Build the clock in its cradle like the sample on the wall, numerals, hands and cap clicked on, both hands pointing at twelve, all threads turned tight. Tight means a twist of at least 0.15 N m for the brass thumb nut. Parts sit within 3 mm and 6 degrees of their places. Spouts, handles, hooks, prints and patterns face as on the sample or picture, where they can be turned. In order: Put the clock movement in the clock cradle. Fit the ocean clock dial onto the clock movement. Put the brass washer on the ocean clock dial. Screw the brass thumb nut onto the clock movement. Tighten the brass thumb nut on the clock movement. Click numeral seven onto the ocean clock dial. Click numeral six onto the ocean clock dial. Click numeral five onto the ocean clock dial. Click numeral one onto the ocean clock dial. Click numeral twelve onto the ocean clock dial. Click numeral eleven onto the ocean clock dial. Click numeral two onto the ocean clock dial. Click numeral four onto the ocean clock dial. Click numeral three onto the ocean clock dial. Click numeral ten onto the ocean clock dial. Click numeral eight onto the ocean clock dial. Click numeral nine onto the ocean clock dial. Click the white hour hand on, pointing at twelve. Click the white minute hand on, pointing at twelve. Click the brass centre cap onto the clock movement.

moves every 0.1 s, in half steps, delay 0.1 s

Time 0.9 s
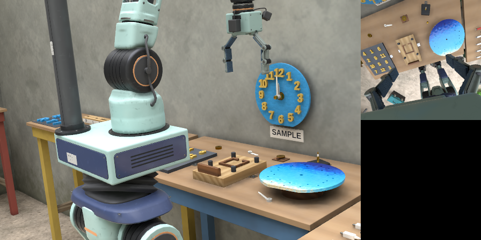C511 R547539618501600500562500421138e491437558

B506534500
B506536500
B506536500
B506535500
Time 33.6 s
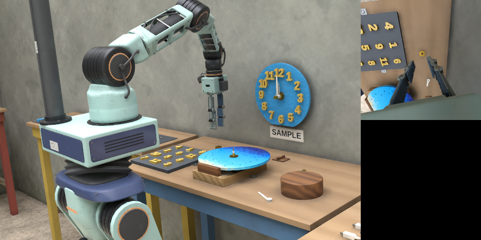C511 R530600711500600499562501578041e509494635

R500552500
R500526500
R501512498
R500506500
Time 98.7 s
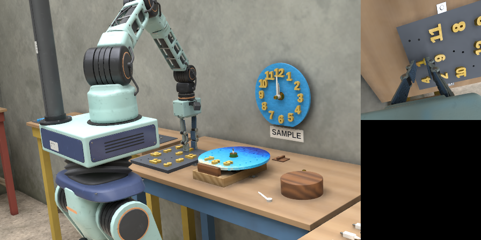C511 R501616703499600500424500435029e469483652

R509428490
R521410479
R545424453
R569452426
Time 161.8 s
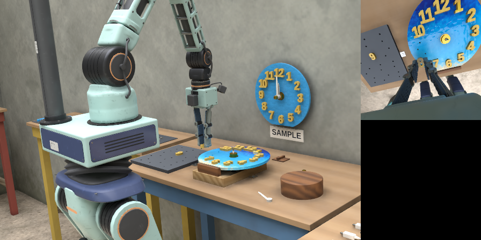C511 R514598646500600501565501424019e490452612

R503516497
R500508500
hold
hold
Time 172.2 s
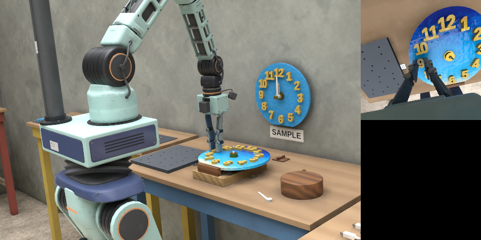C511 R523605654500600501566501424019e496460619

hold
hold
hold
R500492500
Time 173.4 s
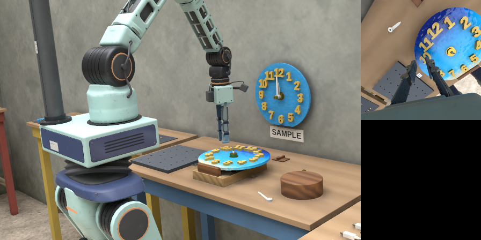C511 R532599663500600500513500401029e493461623

R540500541500572500500e496530534
R538500540501570498500e496532534
R540500541501570498500e496534534
R542500543501570498500e501538534
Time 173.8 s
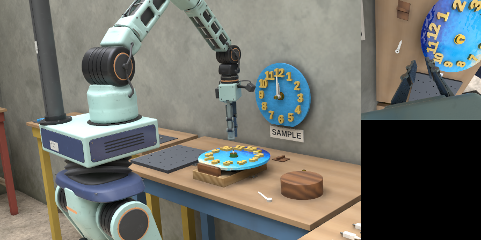C511 R541599672500600500460500408029e493468630

R546500549501568498500
R550504552500556500500
R550512552500532500500
R545530544
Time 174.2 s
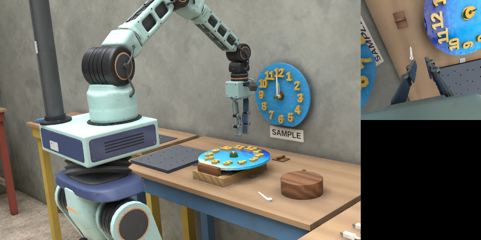C511 R551599683499600500424499435029e494478638

R529558529501502498500
R515568515
R505552506
R502528501
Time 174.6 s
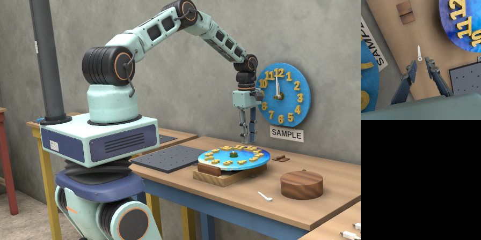C511 R557611688500600499422499437029e499493642

R500512500
hold
R500502500
hold
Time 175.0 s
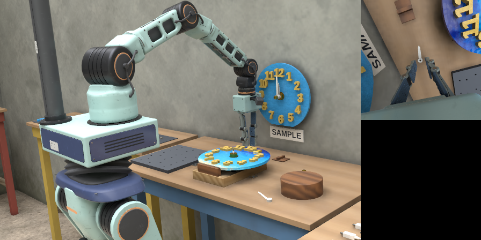C511 R557613688500600500422500437029e500495643

hold
R502514501
R503526503
R501528502
R502520501
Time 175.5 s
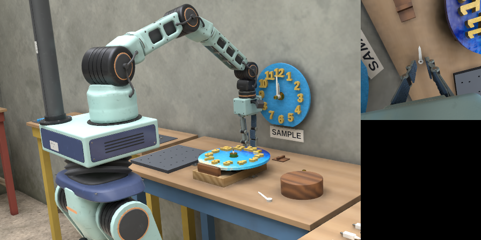C511 R558617689500600500422500437029e501498643

R500512500
R500506500
hold
R501500498500500500471
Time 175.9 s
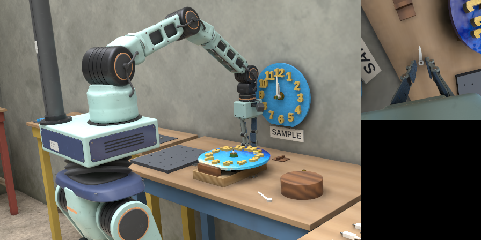C511 R558619689500600500422500437029e501500644

hold
R500500500
hold
hold
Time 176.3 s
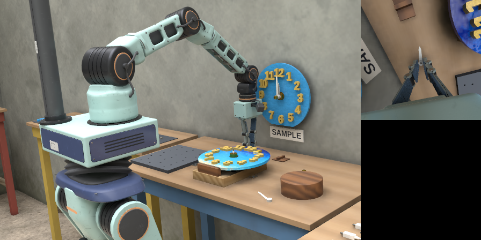C511 R558619689500600500422500437015e501500643

hold
hold
hold
R500482500
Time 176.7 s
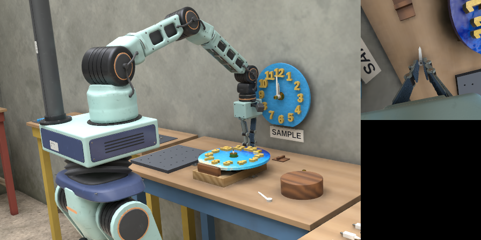C511 R558619689500600500422500437014e501500644

R500460500
R500428500
R499404498
R495394488
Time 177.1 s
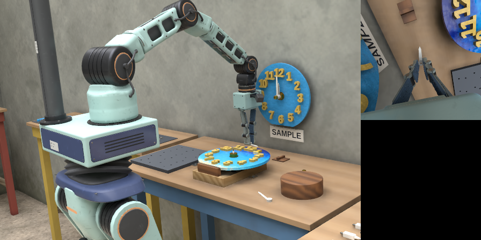C511 R558608689501600500422501437014e500494642

R491398474
R481434451499496502500
R473472430499486502500
R468496416500456500500
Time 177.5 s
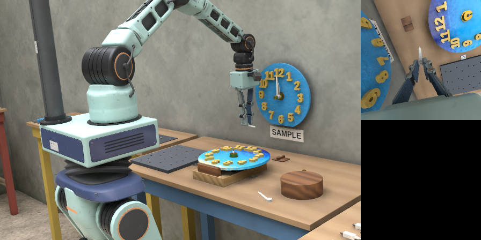C511 R554590681500600501424501435014e495477637

R466500415500426500500
R467502420498410501500
R468504422498402501500
R470502425500400500500
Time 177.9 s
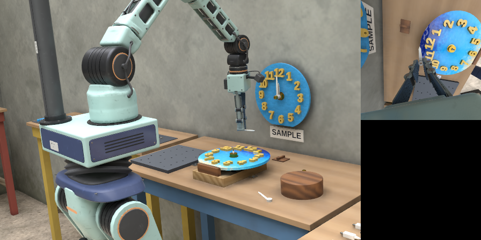C511 R547590663501600500470501405014e494463625

R470502425500400500500
R471502427499404502500
R473504430499406502500
R477508437500416500500
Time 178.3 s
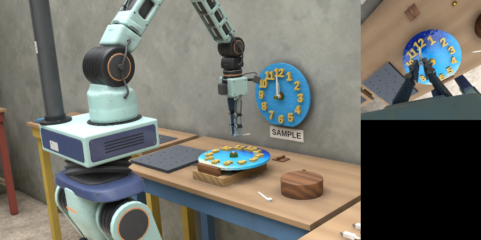C511 R540591647501600501543501410014e496455612

R481514451500434500500
R487520471498462499500
R495524488498482501500
R499516498
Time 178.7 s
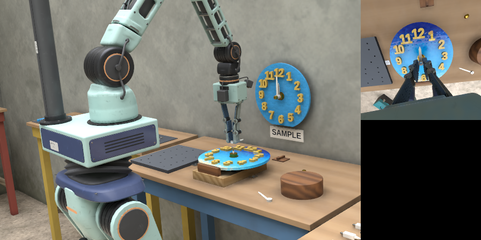C511 R536595637501600501576500435014e498453604

R500508500
hold
R500500500
hold
hold
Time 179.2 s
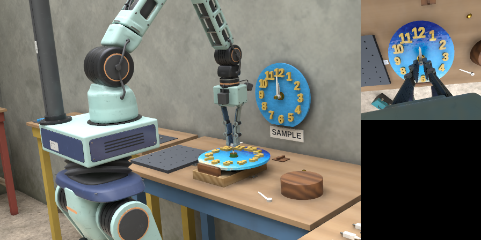C511 R536596637500600500577500436014e500454605

R500506500501498498500
R500514500
R500518500500498500500
R501518498
R501516498
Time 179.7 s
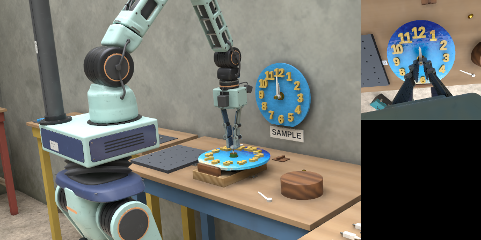C511 R536599637501600500577500437014e501455606

R500512500
R499512502
R499516502
hold
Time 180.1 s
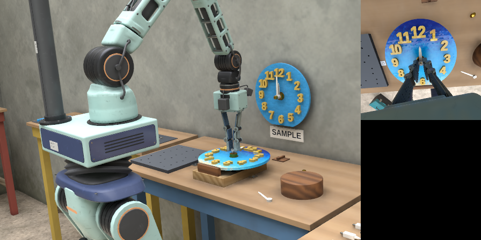C511 R536601637501600500577500437014e502457607

R499514502
hold
hold
R500508500
R500504500
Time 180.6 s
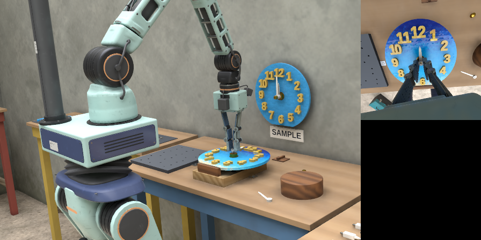C511 R536601637501600501577500437014e502457607

R499502502
hold
R501504504
hold
R499504502
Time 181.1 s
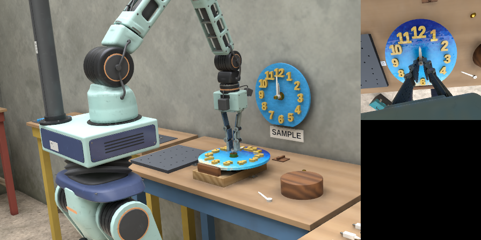C511 R536601637501600500577500437014e502457607

R500504500
R501508498
R501510498
hold
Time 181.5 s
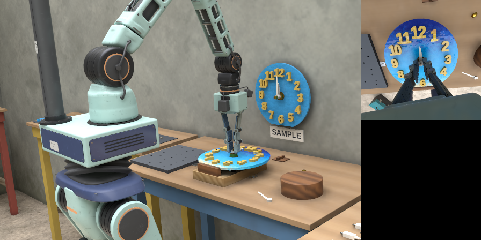C511 R537602637501600501578500437014e502457607

R500502500
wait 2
R500504500
R500508500
R500514500
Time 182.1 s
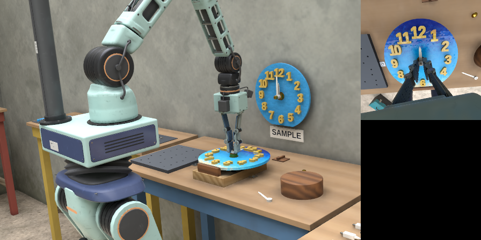C511 R537602637501600501577500437014e503458607

R500522500
R500526500
R500528500
R500530500
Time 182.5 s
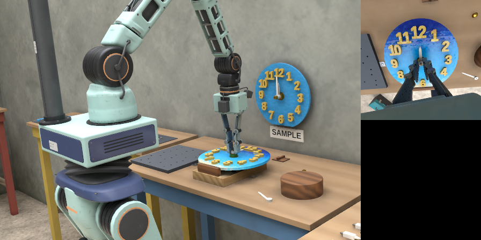C511 R536603637501600501578499437014e503458608

R500528500
R500518500
R500508500
R500500500
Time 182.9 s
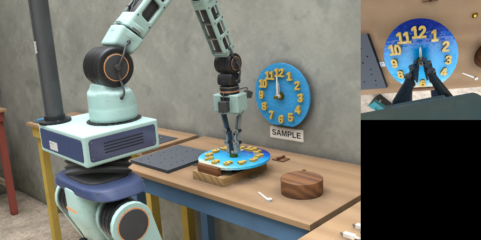C511 R536603637501600501578500437014e503458608

R500496500
R500494500
hold
hold
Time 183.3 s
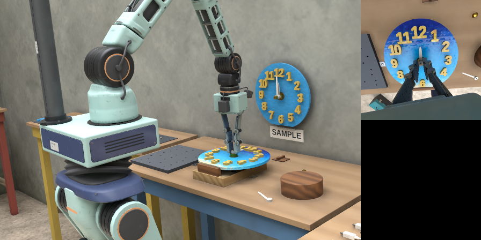C511 R537603637501600501578500437014e503458607

R500496500500500500511
hold
hold
hold
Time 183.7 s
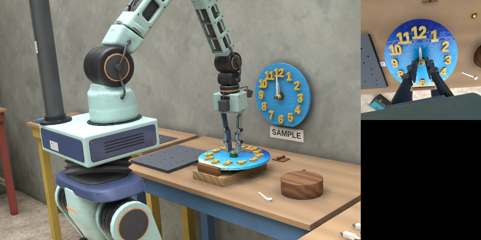C511 R537602637501600501578500437026e502457607

R501498498500502500504
R499486498
R499470496
R506456481
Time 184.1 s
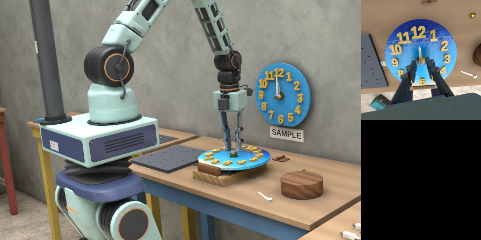C511 R536600637501600501577500436030e502456606

R513452456
R521466421
R526488395
R530500382499502502500
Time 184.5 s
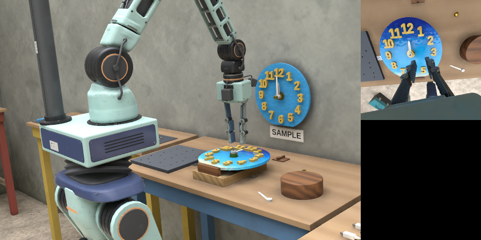C511 R540591624501600501577499436030e498450597

R530500382
R531498380
R528500381
R531504378500502500500
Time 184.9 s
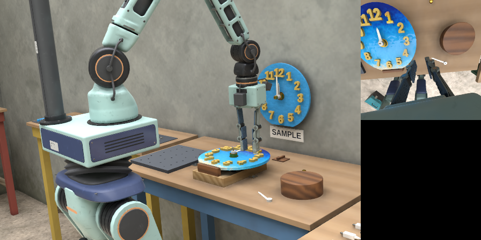C511 R546591598501600501577500436030e501448583

R530508382
R525532401498502501500
R520562418
R514582450
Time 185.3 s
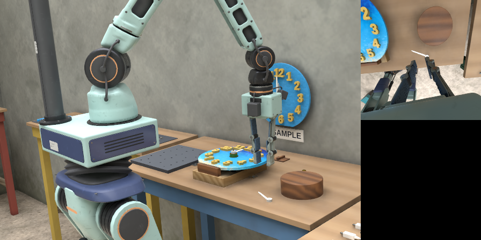C511 R551596574500600501576501435030e505451569

R506582479
R501562496
R499538502
R500520500
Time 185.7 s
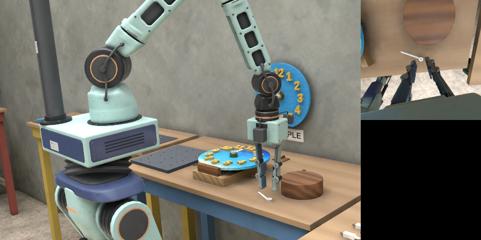C511 R553612569499600500576501435030e516462566

R500508500
R500502500
hold
hold
R498514499
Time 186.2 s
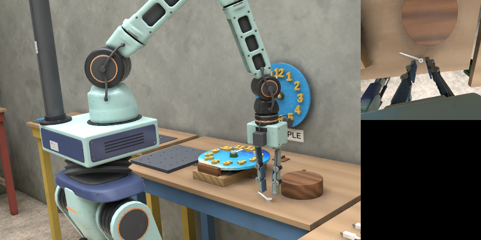C511 R553613569500600500576500435030e518463567

R499528498
R499530498
R500522500
R499512502
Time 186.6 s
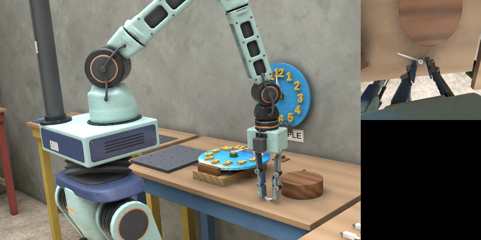C511 R552618569500600500576500435030e521467567

hold
R500502500500500500471
hold
hold
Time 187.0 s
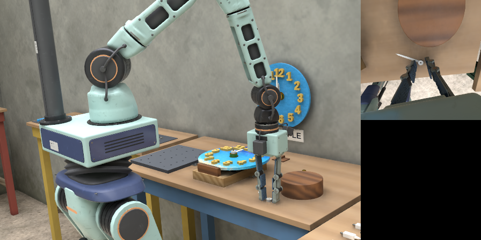C511 R552619569500600500576500435030e521468567

hold
hold
hold
hold
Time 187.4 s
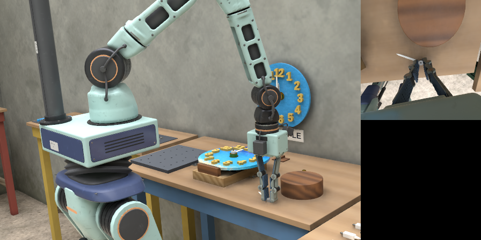C511 R552619569500600500576500435015e522468567

hold
R498484499
R500462500
R500430500
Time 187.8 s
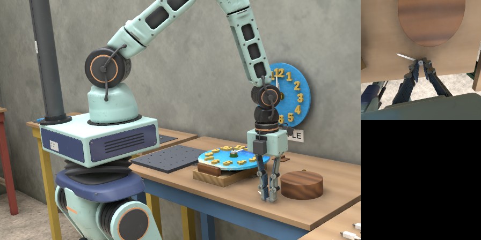C511 R552618569500600500576500435014e521467567

R501402504500502500500
R496392522500510500500
R489404547500522500500
R480436582499538502500
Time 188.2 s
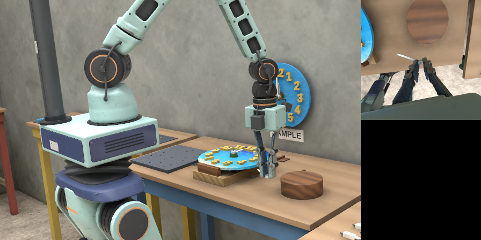C511 R552599571501600500574499432014e508454567

R473470609501550502500
R471492623500558500500
R468500624500560500500
R471502621500558500500
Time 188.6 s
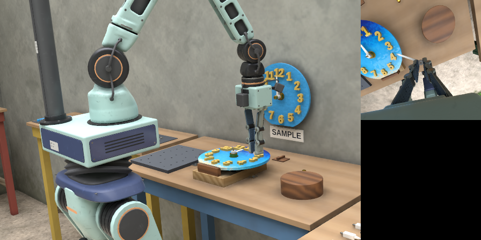C511 R547590592501600500545500411014e499447582

R471504621502558501500
R471504623502558501500
R470506618500556500500
R475508601500550500500
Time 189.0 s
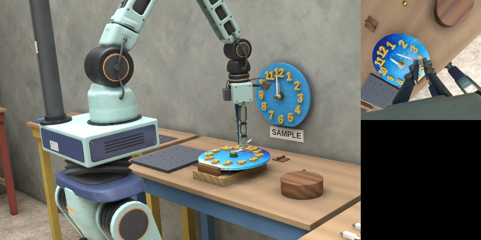C511 R541591619500600500503500400014e495449600

R481514580502538499500
R489520547502522499500
R495524517502510501500
R499516504
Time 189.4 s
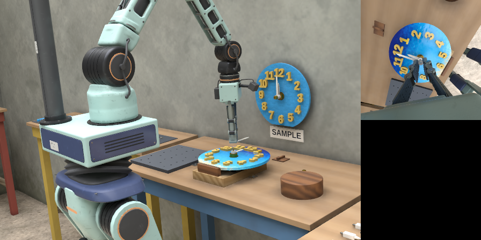C511 R536594637501600500475500403014e492453613

R500508500
hold
R500500500
hold
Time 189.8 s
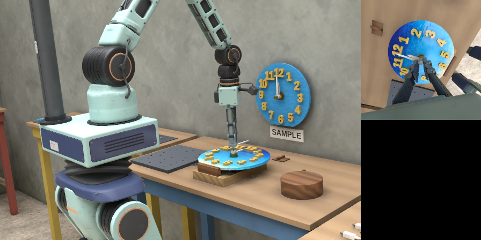C511 R536596637500600501474501404014e493454613

hold
R500508500
R498516499
R500516500
R500512500
R500512500
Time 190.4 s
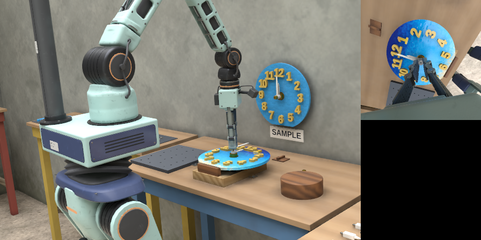C511 R536599637500600501474501404014e494455614

R500512500
hold
hold
hold
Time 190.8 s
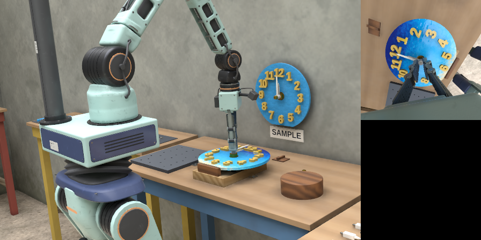C511 R536600637500600501474501404014e495456615

R500504500
R500506500
R500514500
R500522500
R500526500
R500530500
hold
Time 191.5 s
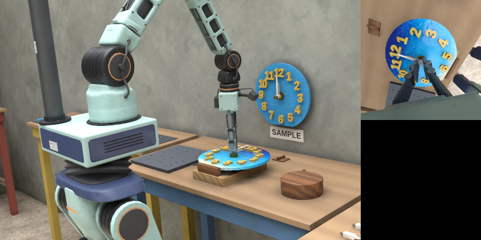C511 R536600637501600501474501404014e496457615

R500528500
R500518500
R500508500
R500502500
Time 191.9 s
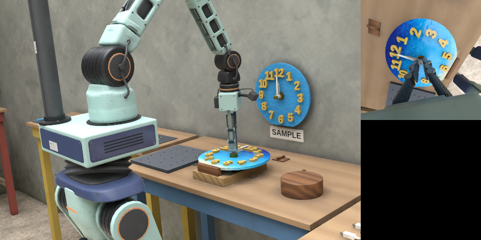C511 R536601637501600501473501404014e496457615

R500496500
R500494500
hold
hold
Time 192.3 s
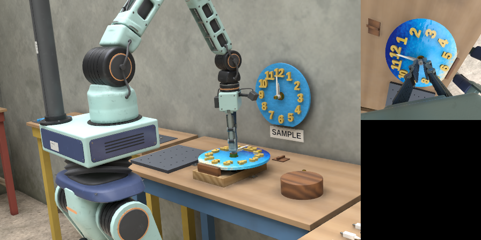C511 R536600637500600501474501404014e495456615

hold
R500496500500500500511
hold
hold
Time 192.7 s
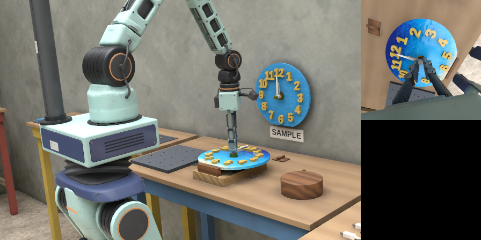C511 R536600637500600501474501404018e495456615

hold
R500500500500500500505
R500486500
R504470499
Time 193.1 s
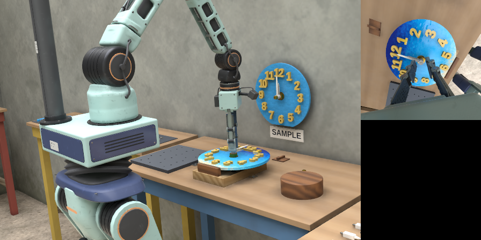C511 R536599637500600501474501404031e495456614

R523464492
R549468487
R583480478e536512477
R608492471
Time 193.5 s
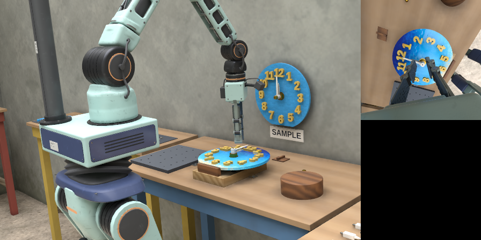C511 R544592635501600501474501404031e494453611

R620500468
R620500468
R617502469
R617508469
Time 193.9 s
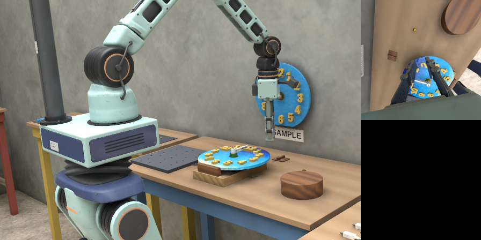C511 R569591628500600500474500404031e507461607

R601532473
R583558478
R549578487
R520582495
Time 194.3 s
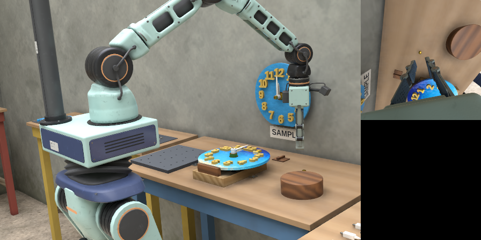C511 R590600622499600500474500404031e521476605

R504564499499500498500
R499540502
R499518502
R500508500
